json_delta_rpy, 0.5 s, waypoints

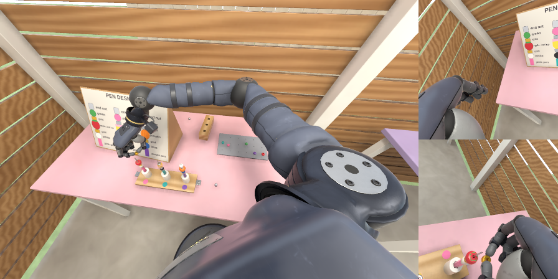R 503 28 176, 0 0 -100, 1 100 0, 2, tips 18 33 107, 19 56 109, 7 44 66, -10 41 60, -21 40 54. L 445 354 442, 0 0 -100, -100 0 0, 96, tips 15 12 123, 21 -106 124, 4 -106 125, -13 -107 122, -28 -104 102. Base. Head -34 52. Camera 113 -41 624, 51 -35 -79, -56 -83 0

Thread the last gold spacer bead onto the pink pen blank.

{"right": {"position": {"x": -0.3, "y": 18.4, "z": 0.1}, "rotation": {"roll": 0.4, "pitch": -0.3, "yaw": 0.5}, "grip": 0.00, "thumb": {"thumb_x": 0.3, "thumb_y": 3.4, "thumb_z": -1.5}, "index": {"index_x": 0.7, "index_y": -3.6, "index_z": -1.6}, "middle": {"middle_x": 0.0, "middle_y": 0.0, "middle_z": -0.1}, "ring": {"ring_x": -0.1, "ring_y": 0.2, "ring_z": -0.2}, "little": {"little_x": 0.4, "little_y": 0.0, "little_z": -0.1}}, "left": {"position": {"x": -0.1, "y": -0.7, "z": 0.3}}, "base": {"forward": 0.0, "left": -0.1, "turn_left": 0.0}}
